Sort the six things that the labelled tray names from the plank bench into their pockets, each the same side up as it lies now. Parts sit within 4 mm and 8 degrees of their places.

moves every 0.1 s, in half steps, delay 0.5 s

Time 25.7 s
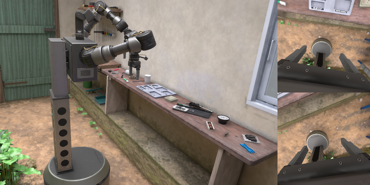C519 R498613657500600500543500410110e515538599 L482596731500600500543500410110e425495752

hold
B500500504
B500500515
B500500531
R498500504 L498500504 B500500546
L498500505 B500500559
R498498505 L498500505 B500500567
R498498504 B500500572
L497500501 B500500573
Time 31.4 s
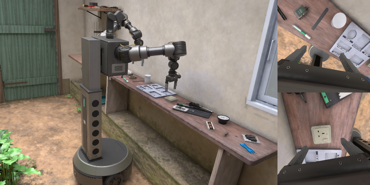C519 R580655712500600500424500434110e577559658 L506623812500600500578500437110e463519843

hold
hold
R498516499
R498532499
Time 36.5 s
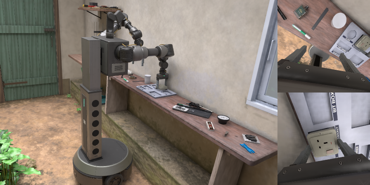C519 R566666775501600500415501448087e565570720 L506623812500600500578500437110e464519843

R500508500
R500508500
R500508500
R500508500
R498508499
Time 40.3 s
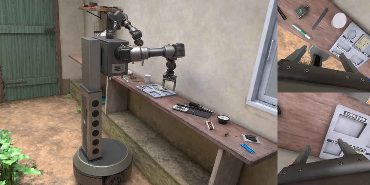C519 R578657726500600501418500558090e578563668 L506623812500600500578500437110e463519843

R522500404500564500500
R522502403500566500500
R522502403498566499500
R522502404498566499497
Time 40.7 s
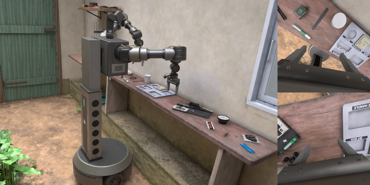C519 R583657706500600500454500589086e576565648 L506623812500600500578500437110e463519843

R521502406500564500500
R521504411500560500500
R518506422500552500500
R515508439500542500500
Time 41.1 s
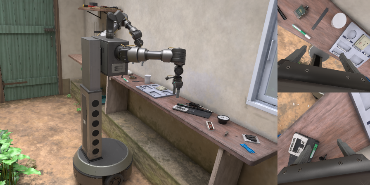C519 R587657689500600501493499600086e571566634 L506623812500600500578500437110e463519843

R509512460500526500500
R504514482498512499500
R501510494498504499500
hold
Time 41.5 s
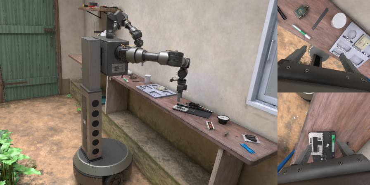C519 R591658669500600500538500593083e564568619 L506623812500600500578500437110e463519843

hold
hold
hold
R499512502
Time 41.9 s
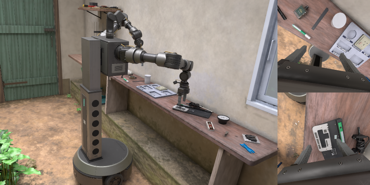C519 R594660660500600500557500582083e560570614 L506623812500600500578500437110e463519843

R497526501
R496538500e505506504
R496540498
R498532499
R498524499
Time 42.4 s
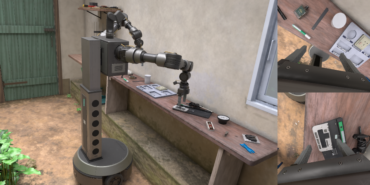C519 R594661660500600500557500582083e561571614 L506623812500600500578500437110e463519843

R499516502
R499512502
R500506500
hold
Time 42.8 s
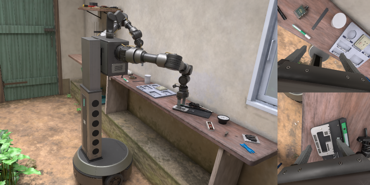C519 R593669660500600500557500582083e562573615 L506623812500600500578500437110e464519843

hold
R499498502500500500472
hold
hold
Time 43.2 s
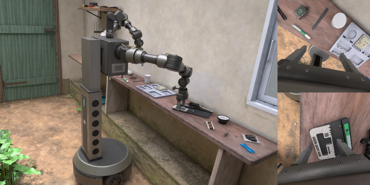C519 R593672660500600500557500582083e562574616 L506623812500600500578500437110e464519843

R500500500
hold
hold
hold
R500500500500500500495
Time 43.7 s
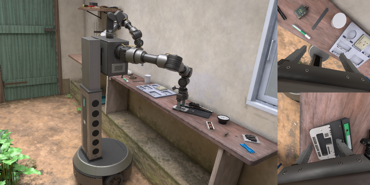C519 R593671660500600500557500582066e562574616 L506623812500600500578500437110e464519843

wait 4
R499480502 L489504515500490500500e486514520
R494460508500502500500 L476510533500476500496e473528540
R477450540500506500500 L461516557500458500500e454544563
R460452574499510502500 L450520576500444500494e438550573
R447466597499514502500 L443526586500436500500e426558576
R444480604499516502500 L441528590500434500500e417558570
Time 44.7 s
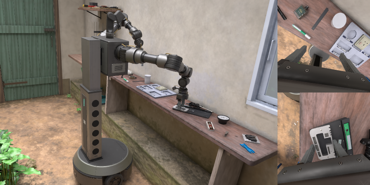C519 R593670660500600500557500582059e562573616 L505624813500600500579500439110e463520844

R445492602500514500500 L442526588500434500500
R444494604500514500500 L440524587500434500495
R441498605502516501500e538494594 L440524587502432501500
R440498607502516501500e535486606 L440524589502432501500
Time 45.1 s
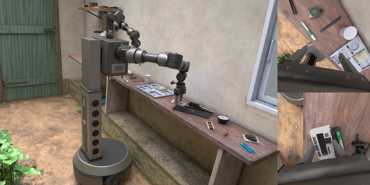C519 R586661673500600500562500578059e565570621 L496628827500600500596500472104e451530858

R443500606500516500500e531484615 L441526590500434500500
R443500606500516500500 L441526590500434500495
R443502606500516500500 L440526589500432500500
R444502604501516503500e507496620 L440524587502434501500
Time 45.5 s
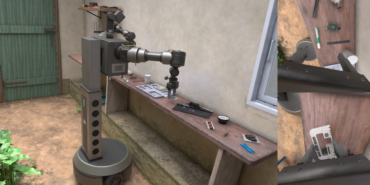C519 R574660694500600500570500571059e573569638 L484633845500600500598500519099e433539868

R444506604502516501500e500496625 L440524587502434501500e437532504
R447510597500514500500e493504618 L443524586502434501495e446526502
R453520584500512500500e489518601 L444524589500432500500e451526502
R467528562500510500500e488524576 L442528588500434500500
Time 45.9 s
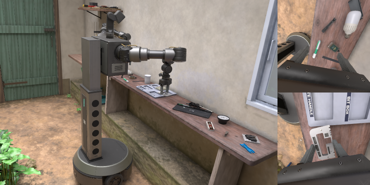C519 R564660713500600500577500564059e578567657 L473638861500600499582500557094e419545872

R482528534502506501500 L443528586502434501500
R493526510 L443530586502434501495e473536501
L445534583502436501500e479536502
R501506498 L446540581502438501500e490532502
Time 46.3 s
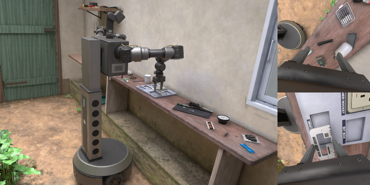C519 R552662734500600499583500555059e578567682 L461643879500600500546500589089e405553873

L456544568502450501500e497530503
L468544551502464501500e503528503
L486536526502480501500e507520503
L496526509e505516502
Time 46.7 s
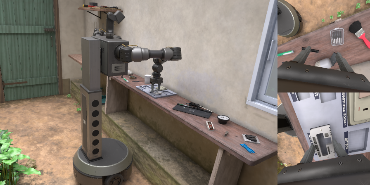C519 R549667740499600500585501552059e576572692 L449649897500600499500501600084e398560873

L502512501e502506501
hold
hold
hold
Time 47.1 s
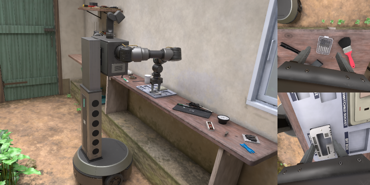C519 R549668740499600500585500552059e576572692 L440659910500600499467500594084e397567874

hold
R501502498
R503504499
R503508499
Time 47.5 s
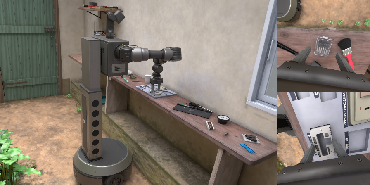C519 R549668740499600500585500552059e576572692 L440661910500600500466500594084e397568874

R501510498
R500512500
R500512500
R500508500
hold
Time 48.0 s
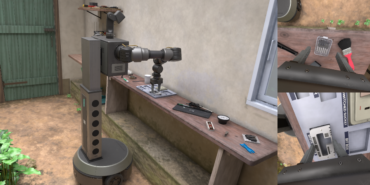C519 R549669740499600500585500552059e576573692 L440661910500600500466500594084e397568874

hold
R498500499500500500510 L501514498
R498500499500500500509 L502530496e501520503
L502542496498502499500
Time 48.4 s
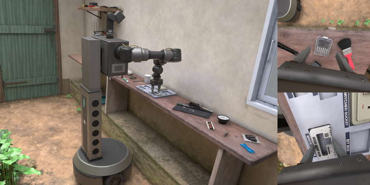C519 R549671740499600500585501552059e576575692 L440661910500600500466500594084e397568874

L501544498
L503536499501502498500
L501526498
L500516500
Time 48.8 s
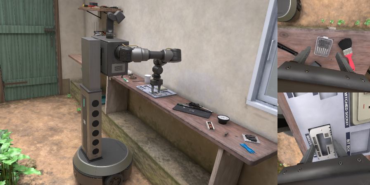C519 R549671740499600500585500552063e576575692 L441663910500600500467500594084e398569874

L500512500e502512501
Le498510499
hold
R500500500
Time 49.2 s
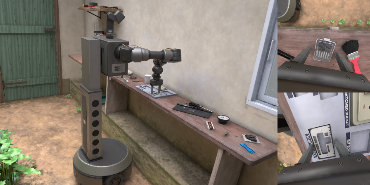C519 R549671740499600500585500552068e576575692 L441671909500600500468500595084e399572874

hold
L498500499500500500472
hold
hold
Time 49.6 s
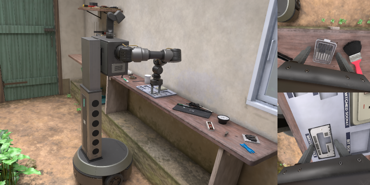C519 R549671740499600500585501552068e576575692 L441673910500600500468500595084e399574874

hold
hold
hold
L500500500500500500494
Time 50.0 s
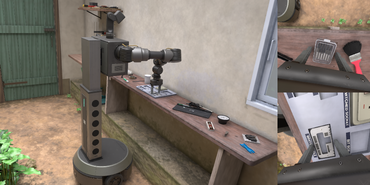C519 R549671740499600500585500552068e576575692 L441673909500600500468500595071e399574874

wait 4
R500482500 L500480500
R501462498 L502458495500498500500
R501436498501502498500 L513434475500488500500
R502422496e495426496 L522426451500478500500
R503422497500502500500e494416495 L533434427500466500500
R503434497e492430494 L541452409500458500500
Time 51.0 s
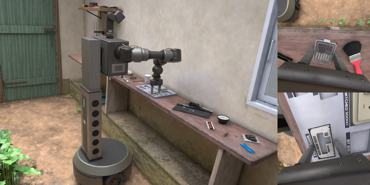C519 R549671740499600500585500552068e576575692 L441673909500600500468500595060e399574874

R501454498e494456495 L546468398499454502500
R501474498 L547480396497452501500
R503486499 L550484395498452499500e529482504
L548488394498452499500e541478506
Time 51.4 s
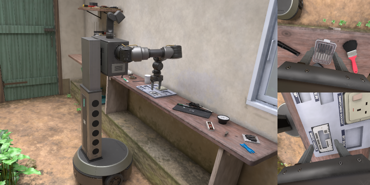C519 R550657740500600501586499552068e576561691 L444660903501600500458500591060e394570873

L549490393498450499500
R498500499 L550492391497450501500e569478507
L549494393497452501500e582468504
L549492393498452499500
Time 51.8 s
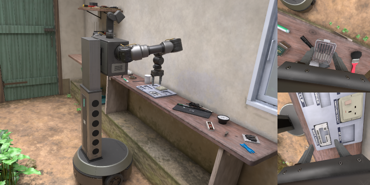C519 R550649739500600500586500551068e575555690 L452654886500600501434500575060e395569873

L547492392500450500500
L549492393500450500500
R500500500 L549492393497450501500e621478480
L549492393497452501500e625476471
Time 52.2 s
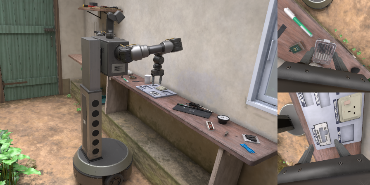C519 R550648739500600500586500551068e575554690 L462652864500600501412500548060e405565875

L549492393498452499500e627478461
L546492394498450499500e625482452
L545490395498450499500
L546490394500450500500
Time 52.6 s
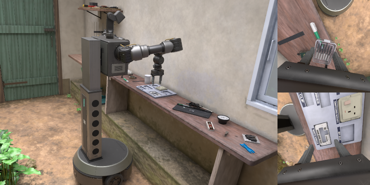C519 R550648739500600500586500551068e575554690 L473650840500600501401500511060e432558873

L547492396500452500500
L545492402500454500500
L539492414498460499500
L532494431498466499500e559488439
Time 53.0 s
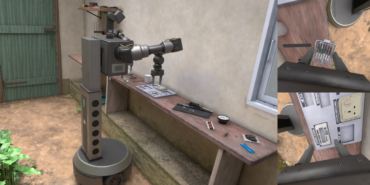C519 R550649739500600500586500551068e575554690 L483648819500600501403500476060e458554864

L521496455498476499500
L513496471500486500500
L506498487500494500500
hold
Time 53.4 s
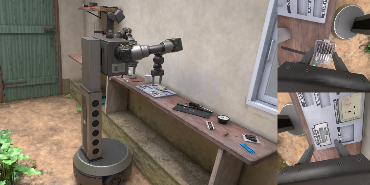C519 R550649739500600500586500551068e575554690 L493647798500600501416500446060e480552848

hold
hold
hold
B500500498
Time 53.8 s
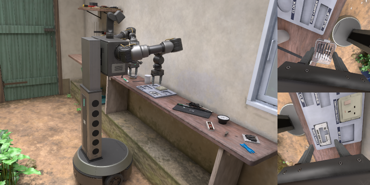C519 R550649739500600500586500551068e575554690 L496646789500600501424500434060e485550842

B500500494
B500500487
B500500480
B500500473
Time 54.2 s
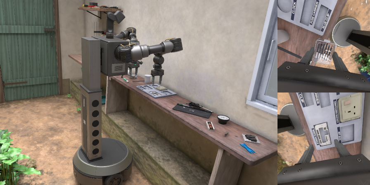C519 R550649739500600500586500551068e575554690 L497646789500600501425500434060e485550842

B500500466
R501500498 L501498498 B500500460
B500500454
R499500497500502500500 B500500448
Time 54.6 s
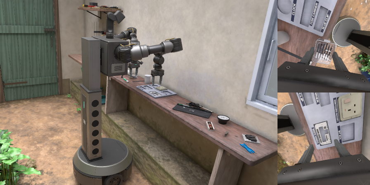C519 R550649737500600500587500549068e574554685 L498646787500600501423500436060e490550840

R499500497 L501500498 B500500442
B500500438
B500500434
B500500430
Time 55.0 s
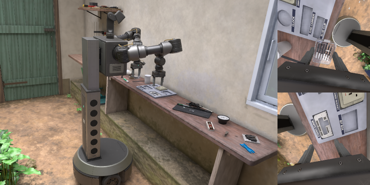C519 R552649726500600500591500541068e571554674 L504646781500600501418500443060e499550835

B500500425
B500500422
R499498497 B500500418
L499498497 B500500417
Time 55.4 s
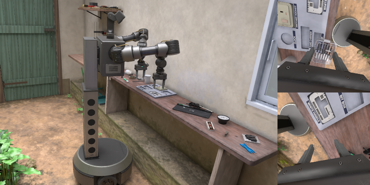C519 R552649703500600500598500522068e558555646 L516646767500600501409500460060e524550818

B500500415
B500500414
B500500412
B500500413
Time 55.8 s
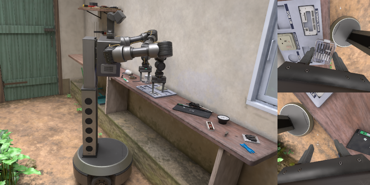C519 R546649678500600500600500500068e539554619 L525646748500600501402500481060e545550795

B500500414
B500500415
B500500418
R499500502 B500500419
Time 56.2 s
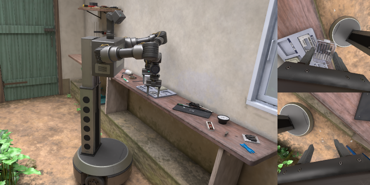C519 R532649651500600500597500475068e511554596 L530646724500600501400500506060e561550765

B500500422
B500500424
B500500430
B500500435
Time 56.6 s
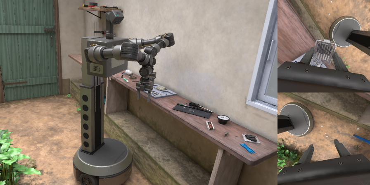C519 R513649629500600500587500451068e478554581 L529646699500600501405500531060e569550732

L501500503 B500500439
B500500444
R502500501 B500500448
B500500455
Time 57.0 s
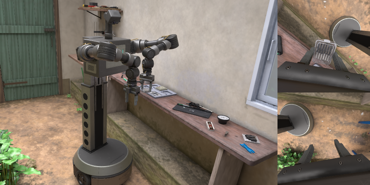C519 R491649613500600500574500433068e447554575 L522646678501600500415500552060e569550702

B500500462
L501498503 B500500468
B500500474
B500500481
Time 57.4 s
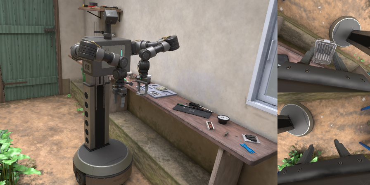C519 R474649606500600500562500422068e428554574 L515646665501600500424500565060e566551684

R502500501 B500500488
L502500501
B503500499
R502498501 B508500501
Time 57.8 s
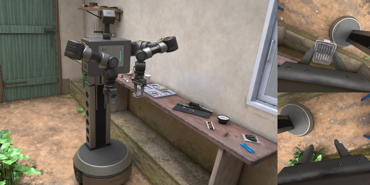C519 R460649602500600500552500415068e411555576 L509646656501600500432500574060e561550669

B514500500
B520500500
B526500500
B532500500
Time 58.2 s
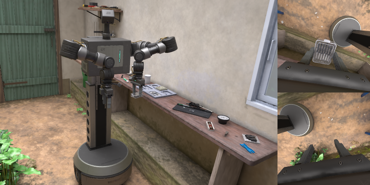C519 R456649601500600500549500413068e406555577 L506646653501600500435500576060e560550663

B538500500
B543500500
B547500500
B552500500
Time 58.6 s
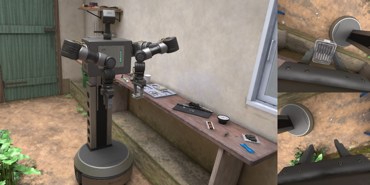C519 R459648597500600500549500413068e409554573 L509646649501600500435501576060e562550659

B557500500
B561500500
B565500500
B567500500
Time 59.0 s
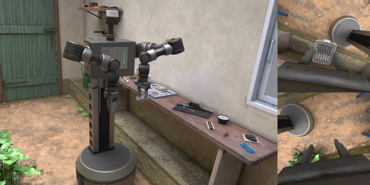C519 R468648581500600500549500413068e419554555 L518646633501600500435500576060e573550641

B570500499
B571500499
B573500500
B575500500
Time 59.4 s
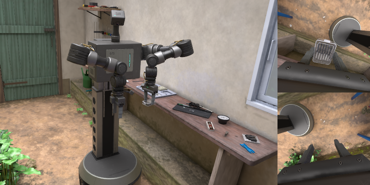C519 R478648563500600500549500413068e429554538 L529646615501600500435501576060e582550625

B575500500
B576500499
B574500499
B574500500
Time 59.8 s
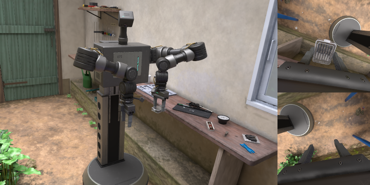C519 R493649537500600500549500413068e443554513 L544646589501600500435500576060e597550599

B572500500
B570500499
B568500499
R512488521497498501500 B565500499
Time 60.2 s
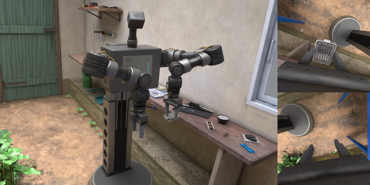C519 R510648510500600500549500413068e459555485 L560645562500600500435500576060e613550571

B560500500
B556500501
B553500501
B549500500
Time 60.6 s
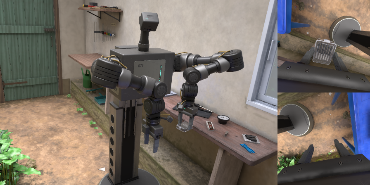C519 R523650480500600501548501413068e473555458 L574646532501600501436500576060e627550544

B543500499
B538500499
B533500500
B528500500
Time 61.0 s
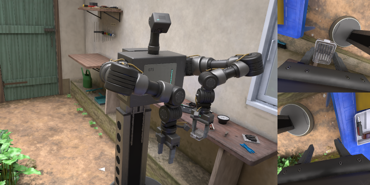C519 R542648458499600500549500413068e491554431 L592647510500600500435500576060e645551517

B521500500
B515500500
B509500500
B504500501
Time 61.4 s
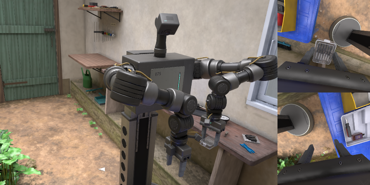C519 R548649441500600500549500413068e499554416 L599646493501600500436500577060e653550502

B500500505
B499500512
B500500520
B500500528
